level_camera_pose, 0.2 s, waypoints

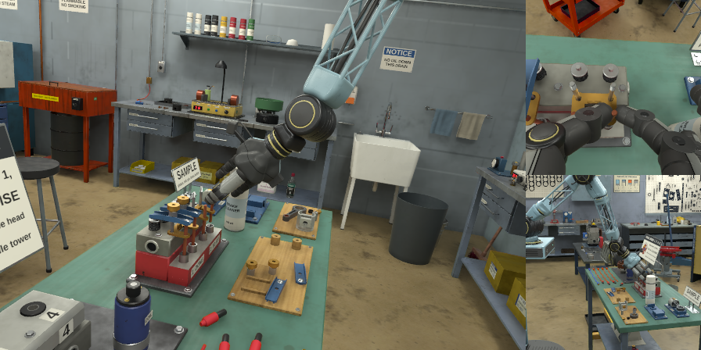R -73 285 818, -65 73 22, 25 -7 96, 1, tips 0 -13 175, 30 94 176, 0 11 177, -30 95 176. Camera 415, 3 27 96, 99 -12 0
R482571455435573522525493596001t500500500i500500500m500500500r500500500

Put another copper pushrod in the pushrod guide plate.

R482573455435573522525493596000t500513494i500501500m500482491r500501500
